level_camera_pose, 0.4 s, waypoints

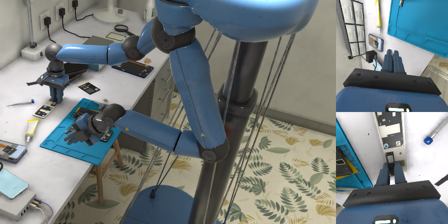R -352 971 1338, 0 100 0, -96 0 29, 17. L -224 885 993, -68 71 21, 67 71 -21, 7. Base. Camera 989, 8 59 80, 99 -13 0
R412743584500600500404500529017 L444721498432571521567571479007 B500500500

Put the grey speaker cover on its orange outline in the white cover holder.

R412743584500600500404500529032 L444721498432571521567571479000
